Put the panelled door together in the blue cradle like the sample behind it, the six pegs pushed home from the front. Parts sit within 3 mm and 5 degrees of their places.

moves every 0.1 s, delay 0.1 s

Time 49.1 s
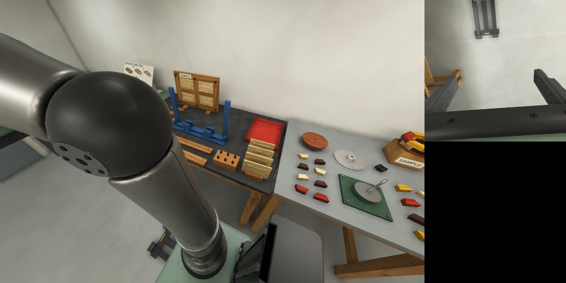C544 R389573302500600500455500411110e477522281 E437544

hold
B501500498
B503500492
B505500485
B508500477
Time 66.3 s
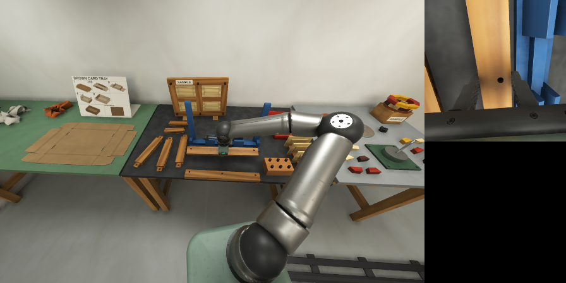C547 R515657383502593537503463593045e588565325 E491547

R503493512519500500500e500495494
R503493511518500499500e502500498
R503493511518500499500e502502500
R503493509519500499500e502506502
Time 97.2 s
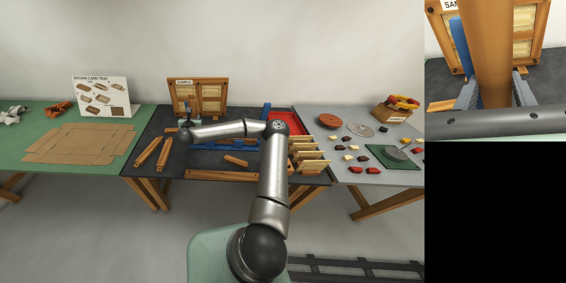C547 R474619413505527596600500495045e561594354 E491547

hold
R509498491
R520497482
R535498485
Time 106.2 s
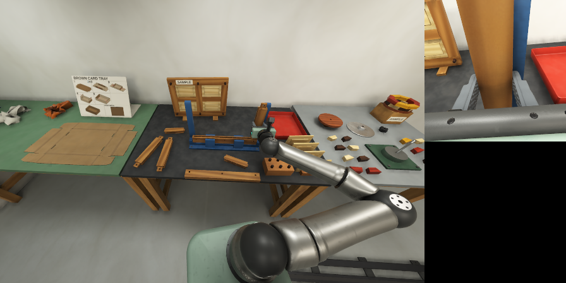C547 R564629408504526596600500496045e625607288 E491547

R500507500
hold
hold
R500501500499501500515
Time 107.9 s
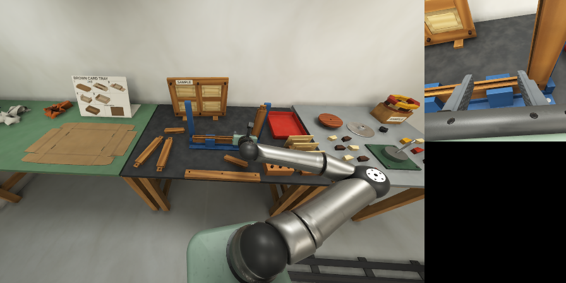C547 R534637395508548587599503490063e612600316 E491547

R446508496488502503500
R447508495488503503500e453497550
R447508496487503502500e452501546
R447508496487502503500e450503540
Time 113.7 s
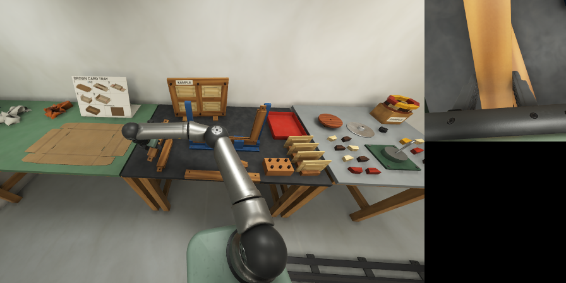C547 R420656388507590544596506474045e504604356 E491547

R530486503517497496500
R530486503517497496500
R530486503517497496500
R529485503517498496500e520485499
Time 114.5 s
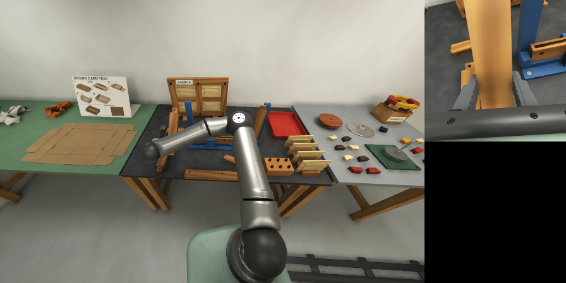C547 R446643390509553584599506485045e525588356 E491547

R529484501518497496500e515482494
R529484501518497496500e509473489
R529485501517498496500e506471487
R529484500517498496500
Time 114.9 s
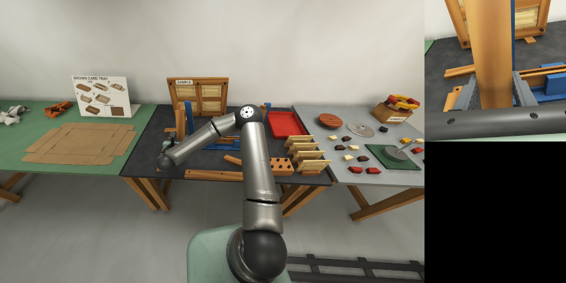C547 R461635391508525597600503491045e533575352 E491547

R528485500516498497500
R523488500513498497500
R517491500510499497500
R511494500507500499500
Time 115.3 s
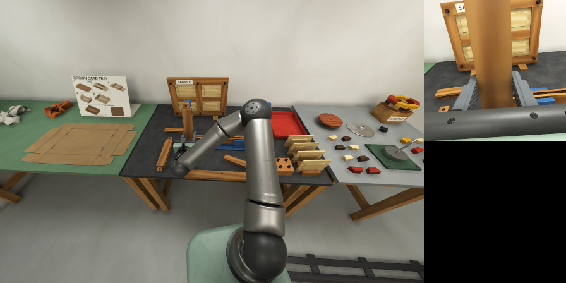C547 R472630391505504600600499495045e536570349 E491547

R506497500504500500500
R503498500
hold
hold
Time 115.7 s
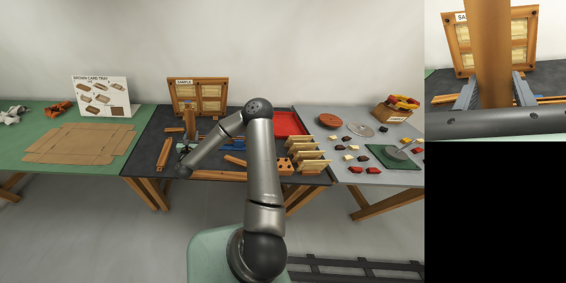C547 R474629391505500600600500495045e537569349 E491547

hold
R500500515
R501501531
R502501539
R502501539501499499500
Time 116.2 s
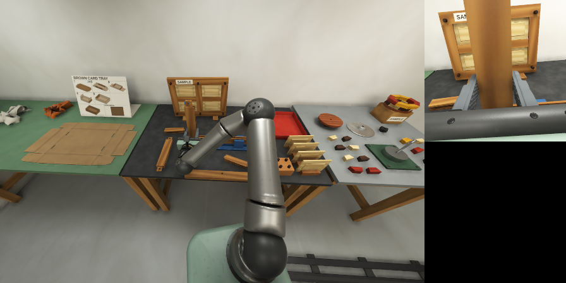C547 R474629398506501600600500494045e538570349 E491547

R502503533
R502505524
R501510513
R500514505
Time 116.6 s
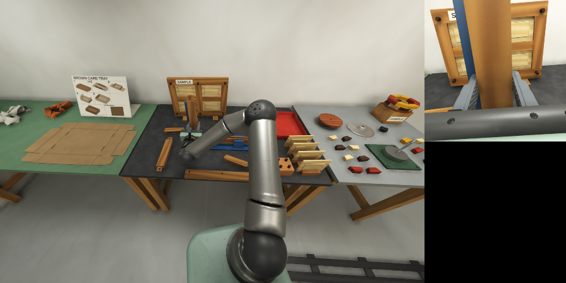C547 R474630412505500600600499495045e540572350 E491547

R499514501
R500513500
R500513499
R500513499
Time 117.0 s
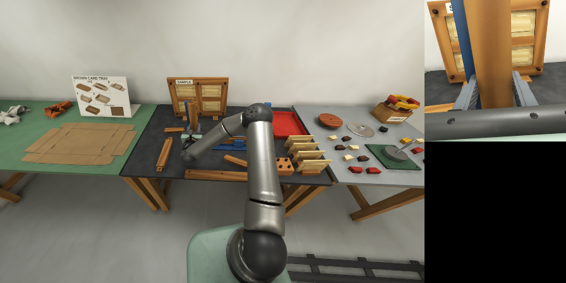C547 R474637413505500600600499495045e539578353 E491547

R500513500
R500513500
R500508500
hold
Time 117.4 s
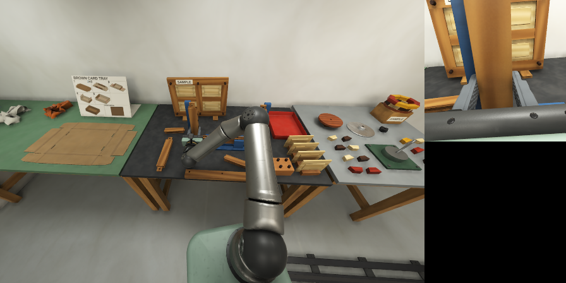C547 R474642413505500600600499495045e538581354 E491547

hold
R500501500499500500515
hold
R500500500500500500500
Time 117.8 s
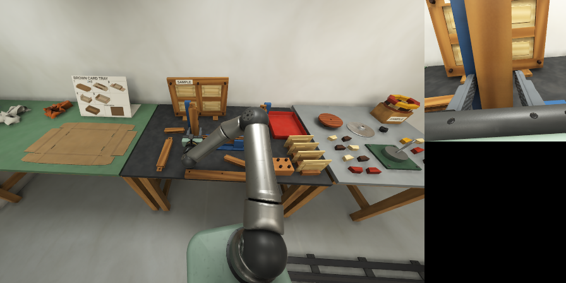C547 R474643413505500600600499495060e538581354 E491547

hold
R500500493
R499500479
R496501473497500500500
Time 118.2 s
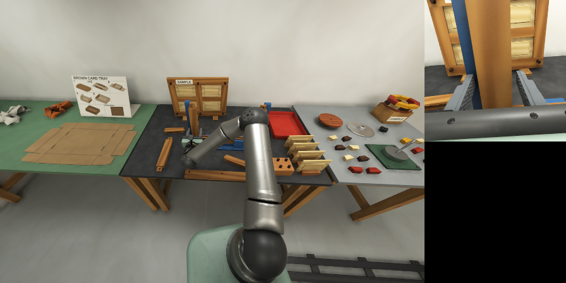C547 R474643411505500600600499495060e538581354 E491547

R491503477491500500500
R487504485486500501500
R486505493483501501500
R486506499482501501503
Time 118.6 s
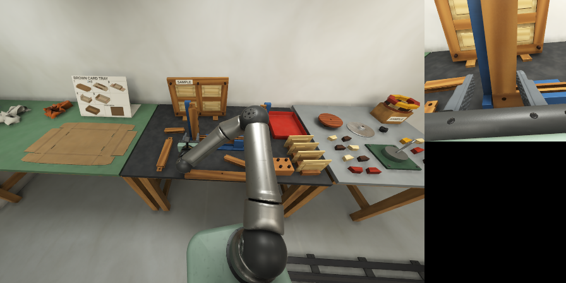C547 R470644402505516599600499495060e537579354 E491547

R486506499482500501500
R486505498482499501500
R485505498482500501500
R485505498482500501500
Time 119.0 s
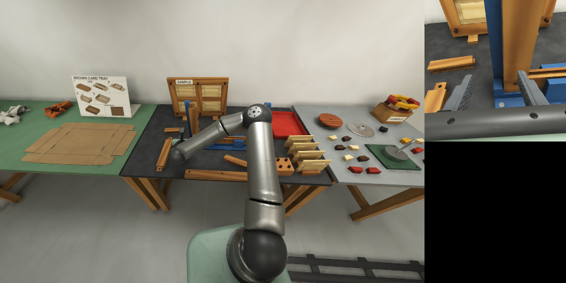C547 R463647401505545589600499495063e539577352 E491547

R485505497482500501500
R486505497483500501500
R485505497483500501500
R486505497482500501500
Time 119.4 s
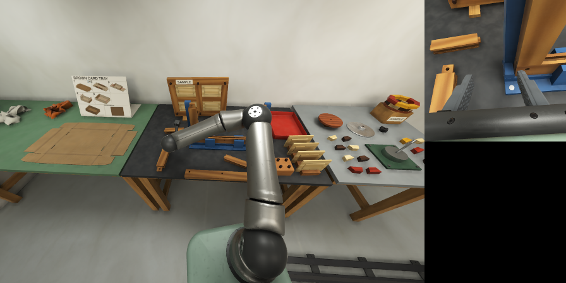C547 R456649400504568573600499495063e538578353 E491547

R486504496482500502500
R485504496482500502500
R485504496482500501500
R485503496482499501500e491514506
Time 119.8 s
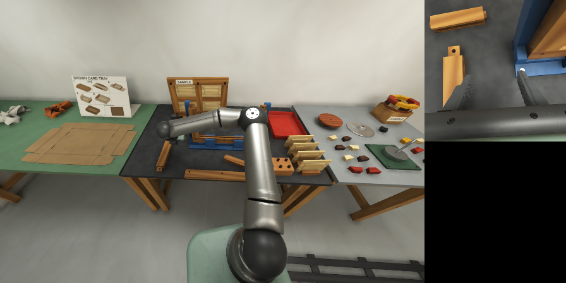C547 R450651398503586552600500495063e535581354 E491547

R485503495483499501500e489516506
R486503495483500501500e487515505
R486503495482500501500e484516505
R486503496482500501500
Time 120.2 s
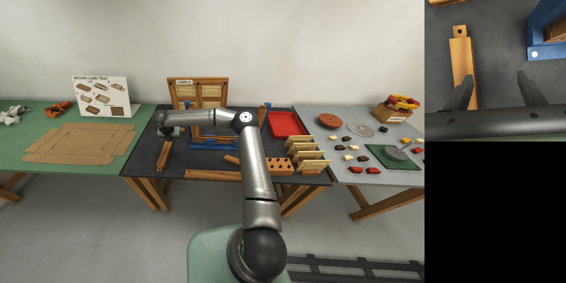C547 R444652396501595530600500496063e531587356 E491547

R485502496483500501500
R485501495483500501500
R486501495483500501500
R486501495483501501500
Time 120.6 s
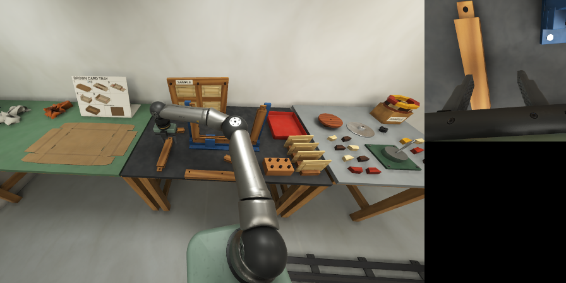C547 R437653394500600503600500496063e522594358 E491547

R485502495482501501500
R485501496482500501500
R485500496483500501500
R486500495484500500500
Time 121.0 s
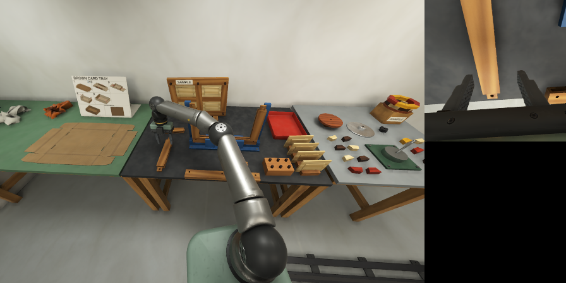C547 R430654392498596472600500495063e504602355 E491547

R488500496486500500500
R492500498491500501500
R498500499496500500500
hold
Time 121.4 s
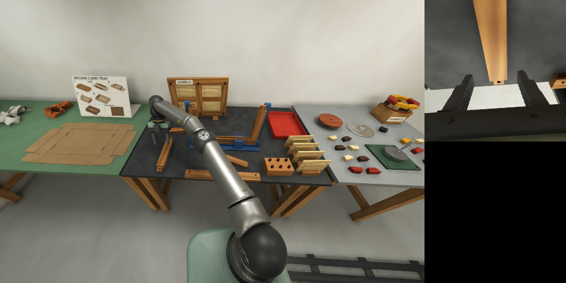C547 R426654390498591458600501495063e492606351 E491547

hold
R500500501
hold
hold
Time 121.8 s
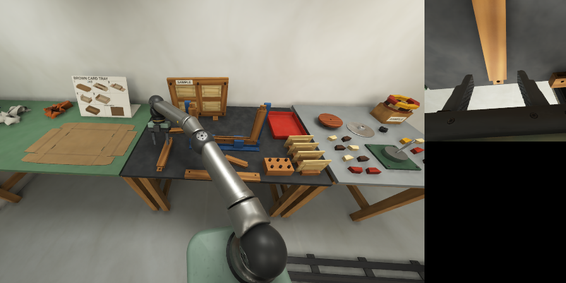C547 R426654390498591458600500495063e490606350 E491547

R500515500
R501531500
R501537500500499500500
R500535500
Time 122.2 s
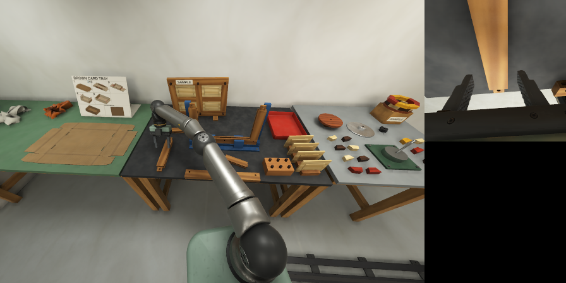C547 R427663390498591458600500496063e492610351 E491547

R499530500
R500524500
R501514500
R500504500
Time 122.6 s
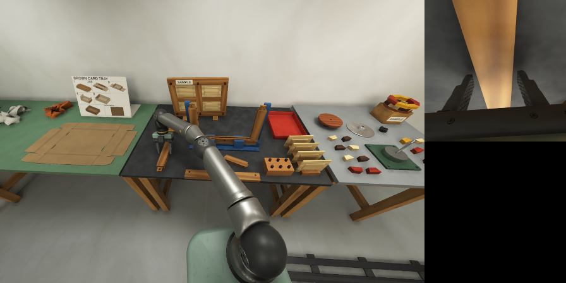C547 R427675390499591458600500496063e492617351 E491547

hold
R500499500500500500460
R500500500500500500460
R500500500500500500460
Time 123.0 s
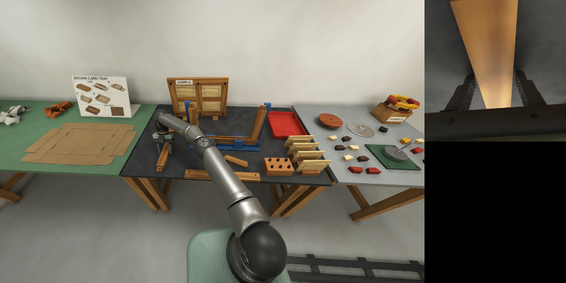C547 R427675390499591458600500496044e492617351 E491547

R500500500500500500490
R500500500500500500490
R500500500500500500490
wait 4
R500487500
R501475499501500500500
R507469495504501499500
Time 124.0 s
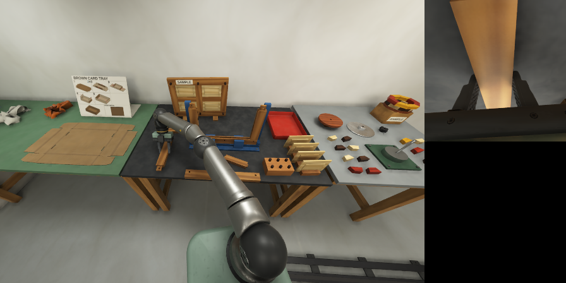C547 R427671390499591458600500496045e492616351 E491547

R513470490507502498500e543479515
R519470486509503498500
R524472481512503497500
R528474478514503496500
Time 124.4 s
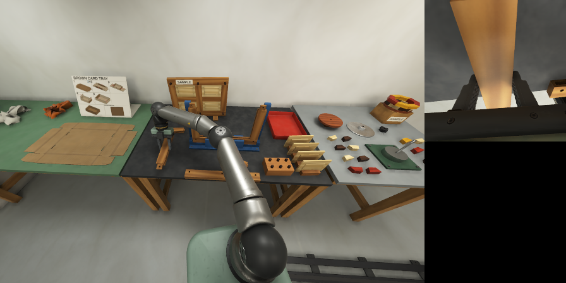C547 R433658385500595470600498493045e509606357 E491547

R531474477515504496500
R532475479516504496500
R533475482516503496500e537466492
R532476485517503496500e533468489
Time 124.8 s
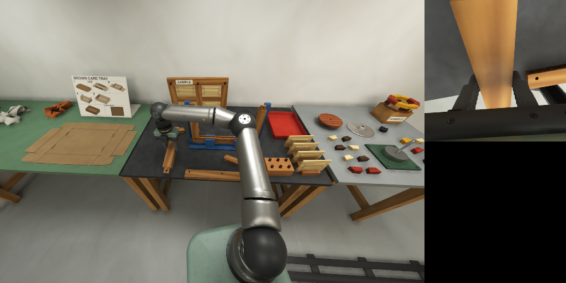C547 R449646375506600498599494485045e534587356 E491547

R532478488517503496500
R532478491517503497500
R532479494517502497500
R533481497517502497500e525473482
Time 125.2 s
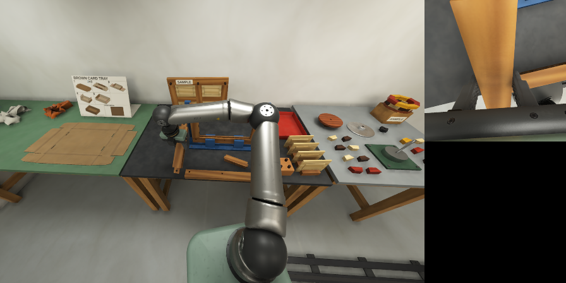C547 R463636370511596524598494479045e547571349 E491547

R532482500517501497500e525477481
R533482503517500497500e525477479
R533483506517500498500e526479478
R535484510517500498500e528482477
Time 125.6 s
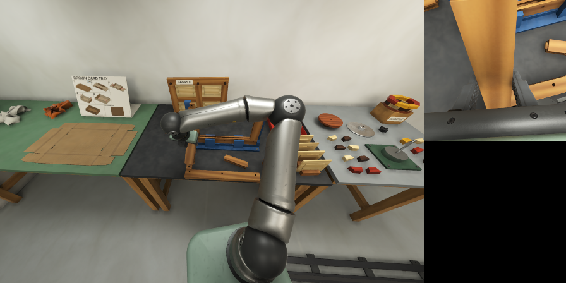C547 R478628372514586549597497477045e559561340 E491547

R536486514517498498500e529486477
R537487519518497498500e531490477
R538489524518496498500e534495477
R539490527517495498500e536501477
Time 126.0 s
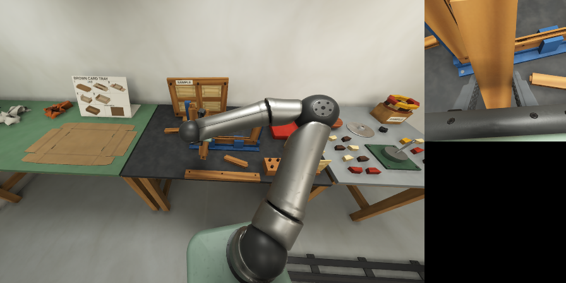C547 R495623380514569571598500481045e573557329 E491547

R541491530516494497500e538506477
R539493531515494497500
R534494529513494498500
R528495525511495499500
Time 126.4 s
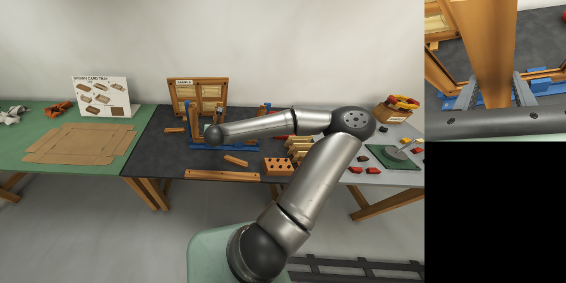C547 R512619393509551586600499490045e589560319 E491547

R520497518508496499500
R513497512505497499500
R508498507503499500500
R504499504502500500500
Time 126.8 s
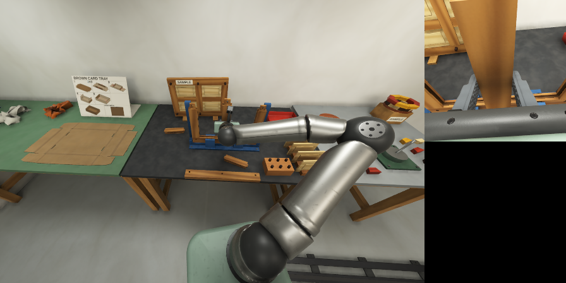C547 R518618399505543590600499495045e595563316 E491547

hold
R500500500
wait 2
R500500511
R501501522
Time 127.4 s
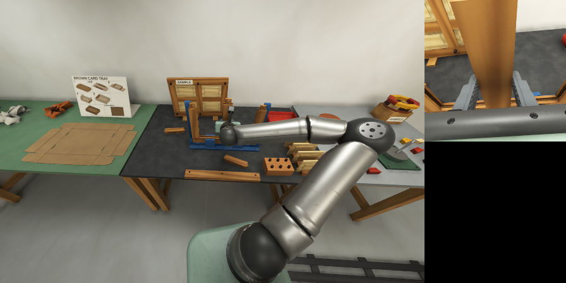C547 R519618401505542591600499495045e595564317 E491547

R501504523500499500500e500511510
R501506517
R501511510
R500514503
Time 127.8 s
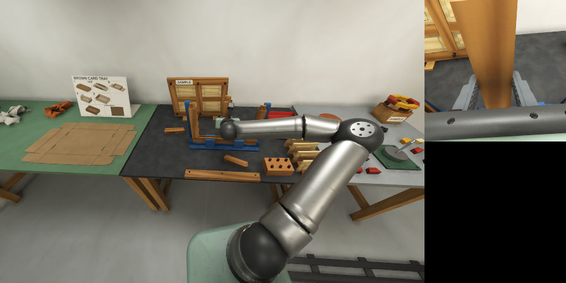C547 R519620409504542591600499495045e595568320 E491547

R500513500
R500512500
R500512500
R500512499
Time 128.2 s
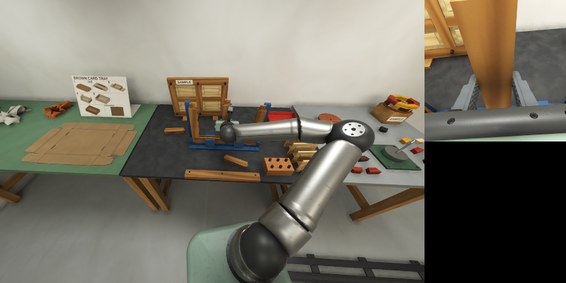C547 R519627410505542591600499495045e595572323 E491547

R500513499
R500512500
R500507500
hold
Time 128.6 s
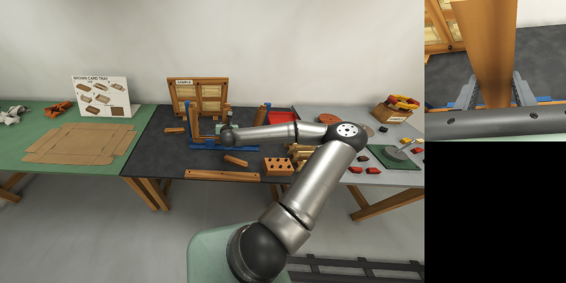C547 R519632410504542591600499495045e595575325 E491547

hold
R500501500500500500515
hold
hold
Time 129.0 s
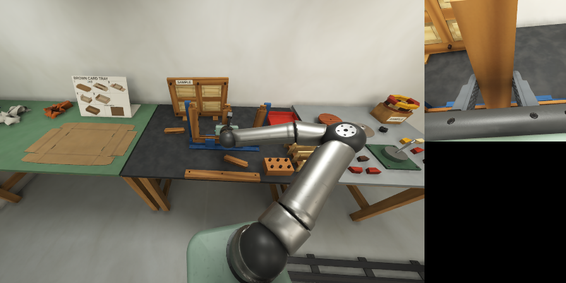C547 R519632410504542591600499495059e595575325 E491547

hold
R500500492
R499500478
R504500471498501497500
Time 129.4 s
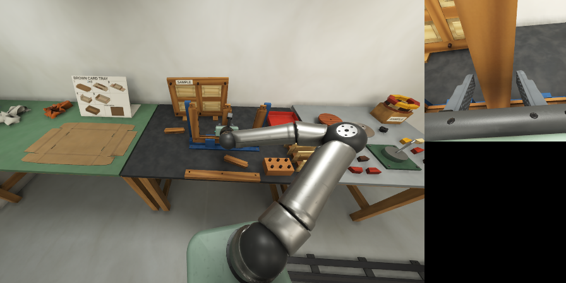C547 R519632405504542591600499496060e596574324 E491547

R514501473494501493500
R521501480491501489500e501477480
R526502486489502486500e497476481
R527503490488502486474
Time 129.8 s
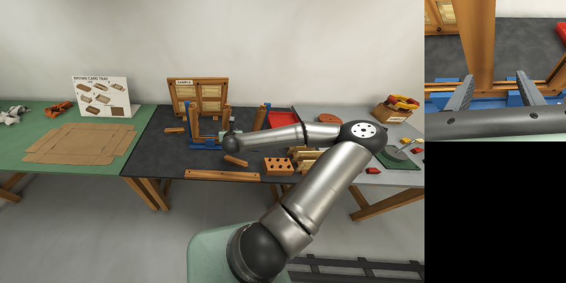C547 R527633396514551585598483495060e596565316 E491547

R528501491489502486500
R528501492489502486500
R528502492488502486500
R529501491487501487500e494484485
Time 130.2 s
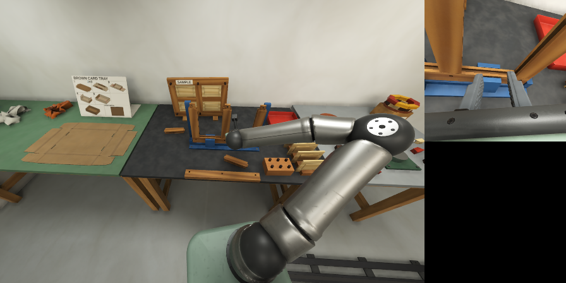C547 R540634392528561574592461497034e592554309 E491547

R530501490487500488500e497487484
R530502489486499489500e497487484
R530502489485498489500e498489484
R530501490484497491500e499492484
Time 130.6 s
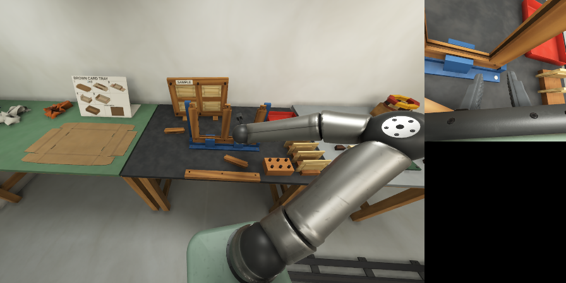C547 R552634388538568563585447507034e591550303 E491547

R529501490484497492500e501493485
R529502489484496494500e503496486
R529502489483495495500e505498486
R529501489483494496500e507500487
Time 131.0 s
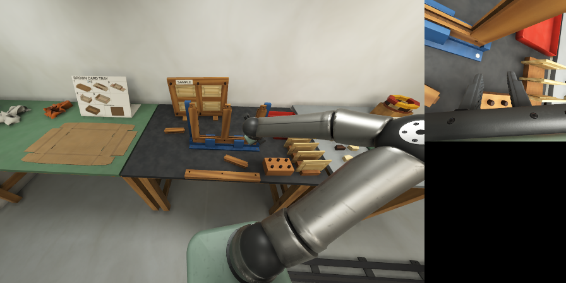C547 R567635382543579544577443528034e592547295 E491547

R528501489483493497500e509502488
R529502489484493499500e511505488
R530502489484492500500e513508487
R529502489485490501500
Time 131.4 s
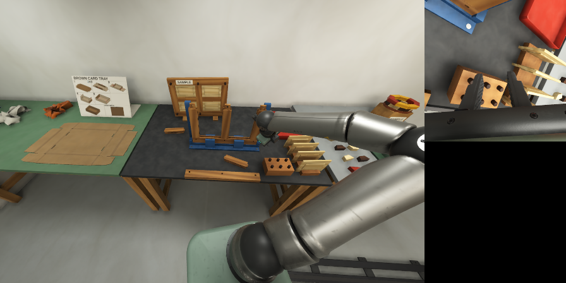C547 R580636378540587528571451550034e597549289 E491547

R528501489486489503500
R528501489486489504500
R528501490487489505500
R527501490488488507500e518518489
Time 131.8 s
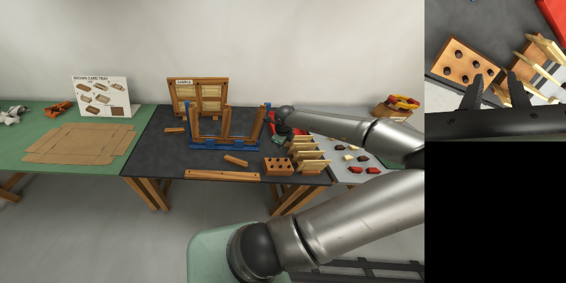C547 R592636373531594515563468571034e604554283 E491547

R527501490489487508500e519520489
R527501490491487508500e517520489
R527501490492487508500e516520489
R527501491494486509500
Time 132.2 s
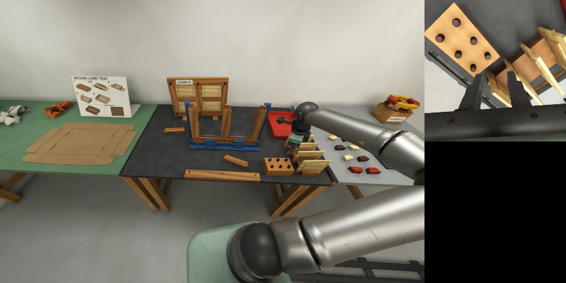C547 R604637368517598505550487585034e612563278 E491547

R527501492495485510500
R526500491497485510500
R525500492499485510500
R524500492500485511500
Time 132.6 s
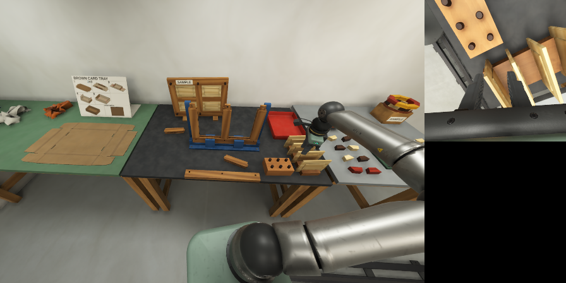C547 R616637365500600503530498595034e618573273 E491547

R524501492500486511500
R523500492501486511500
R523500493501486511500
R522500493501487510500
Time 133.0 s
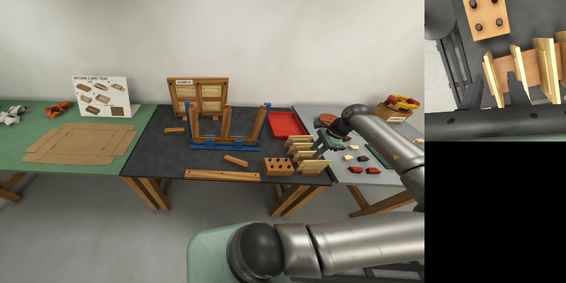C547 R627637361482598502509500600034e622583271 E491547

R518500494501489509500
R512500495501492506500
R505500498
R501500500
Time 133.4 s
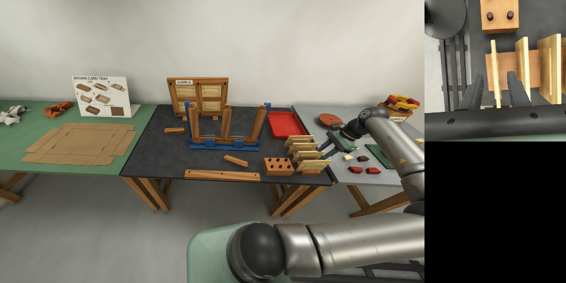C547 R632637359472596500497499600034e624587272 E491547

hold
hold
R500512500
R499523500499500500500
R499528500e504515500
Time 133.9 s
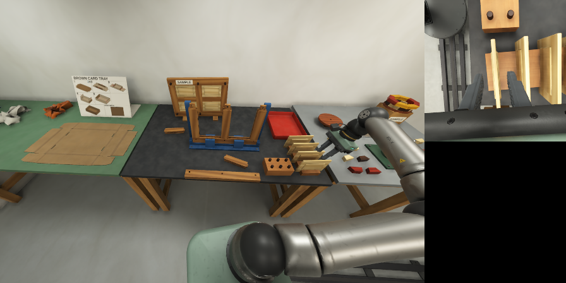C547 R632641359472596500497499600034e625590272 E491547

R499528501e504516499
R500525500e503513498
R500520500e502509498
R500511500e502507501
